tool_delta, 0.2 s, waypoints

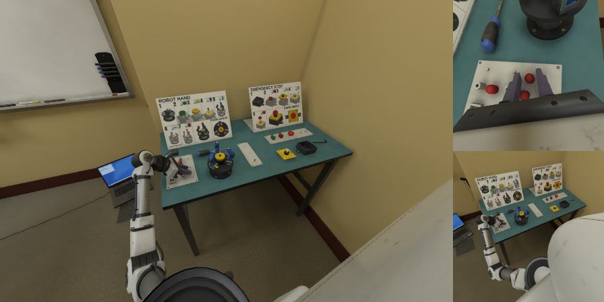R -198 572 515, 57 71 40, 58 -1 -81, 31. Base. Head -26 41. Camera 1453, 0 65 76, 100 0 0

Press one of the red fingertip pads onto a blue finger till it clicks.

R495500506 E501500
